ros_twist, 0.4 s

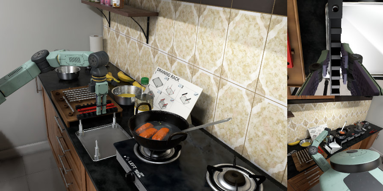R 733 -203 118, 0 0 -100, 5 -100 0, 19. Base. Camera 364 -1334 699, 43 81 -39, 89 -46 4

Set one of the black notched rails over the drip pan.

twist: {linear: {x: 0.000, y: 0.000, z: -0.021}, angular: {x: 0.00, y: 0.00, z: 0.00}}
gripper: {position: 0.011}
cmd_vel: {linear: {x: 0.000, y: 0.000}, angular: {z: 0.000}}
